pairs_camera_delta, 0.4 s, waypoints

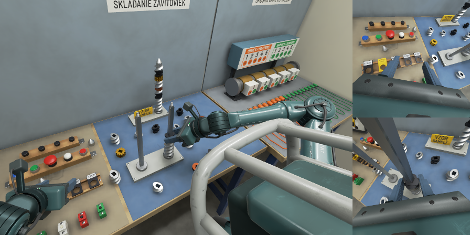R -23 72 720, -74 26 61, 39 -58 72, 39. L -329 186 531, -14 1 99, 99 -3 14, 62. Base. Camera 651, 7 -76 -64

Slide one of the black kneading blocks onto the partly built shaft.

R: position x=+0 y=+6 z=+5 rotation rx=-0.1 ry=-0.4 rz=-0.3 grip=-37 | L: position x=+0 y=+0 z=-1 rotation rx=+0.7 ry=+0.6 rz=+0.1 | base forward=+0 left=+0 turn_left=+0.0
